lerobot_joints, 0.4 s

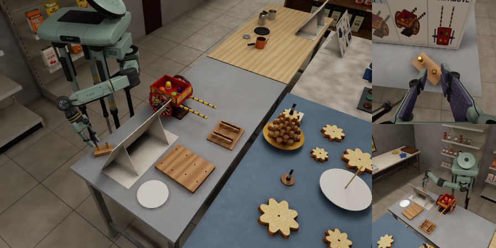R joints 63 111 97 79 96 103 -118, 220 -618 88, 50 -18 -85, -33 -94 0, 30. Torso joints 616. Base. Camera 855 -1458 1140, -12 70 -70, 99 17 0
{"j1.pos": 62.8, "j2.pos": 111.1, "j3.pos": 97.4, "j4.pos": 78.6, "j5.pos": 96.0, "j6.pos": 103.1, "j7.pos": -117.5, "grip.pos": 25, "t1.pos": 616.3, "forward.pos": 0.0, "left.pos": 0.0, "turn_left.pos": 0.0}

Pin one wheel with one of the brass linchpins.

{"j1.pos": 62.7, "j2.pos": 109.2, "j3.pos": 98.8, "j4.pos": 79.7, "j5.pos": 97.2, "j6.pos": 101.5, "j7.pos": -119.0, "grip.pos": 25, "t1.pos": 616.3, "forward.pos": 0.0, "left.pos": -0.1, "turn_left.pos": 0.0}
